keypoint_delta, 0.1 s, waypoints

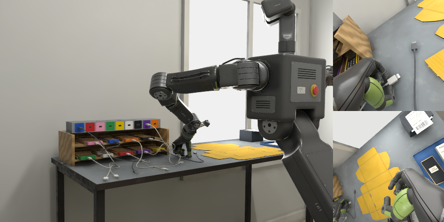R 550 38 1874, -72 42 -55, -5 77 64, 8, tips 17 30 107, 18 64 108, 6 44 74, -10 40 66, -21 39 59. L 94 307 1581, 10 99 8, 57 1 -82, 7, tips 17 -30 106, 18 -60 108, 6 -44 74, -10 -40 66, -21 -39 59. Base. Camera 303, 0 5 100, 100 -1 0

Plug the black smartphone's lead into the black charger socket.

R500500501500498497499504503t500500500i500500500m500500500r500500499l500500500 L499503499499499506504499499t500499500i500501500m500500500l499500500 B500500500
